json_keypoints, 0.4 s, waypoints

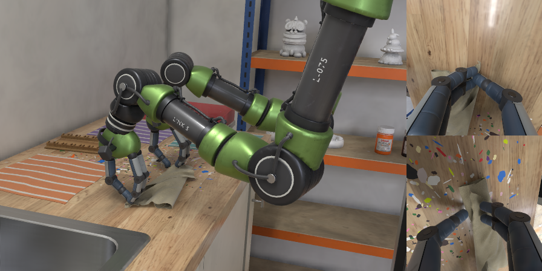R 488 -119 943, -28 0 -96, -96 7 28, 18, tips 0 -18 146, 12 17 147, -12 17 146. L 498 101 933, -25 0 -97, 97 0 -25, 0, tips 0 6 145, 12 -3 147, -12 -3 147. Base. Camera 86 950 1330, 28 -92 -27, -95 -30 5
{"right": {"points": [521.9, -119.4, 1058.3, 506.6, -120.7, 937.7, 469.9, -118.0, 948.4], "thumb": [0.0, -18.5, 145.6], "index": [11.5, 17.0, 146.7], "middle": [-11.5, 16.8, 146.3]}, "left": {"points": [527.9, 101.5, 1049.7, 508.1, 101.3, 931.0, 488.7, 101.3, 935.9], "thumb": [0.0, 5.9, 144.9], "index": [11.5, -2.9, 147.1], "middle": [-11.5, -2.7, 146.7]}, "base": [0.0, 0.0, 0.000]}

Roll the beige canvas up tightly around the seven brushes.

{"right": {"points": [501.9, -119.7, 1088.9, 501.1, -120.5, 967.3, 463.0, -118.2, 973.7], "thumb": [0.0, -19.0, 145.7], "index": [11.5, 17.0, 146.8], "middle": [-11.5, 16.7, 146.3]}, "left": {"points": [527.8, 101.5, 1049.8, 508.1, 101.4, 931.0, 488.7, 101.3, 935.9], "thumb": [0.0, -10.6, 136.4], "index": [11.5, 11.0, 140.2], "middle": [-11.5, 10.8, 140.0]}}
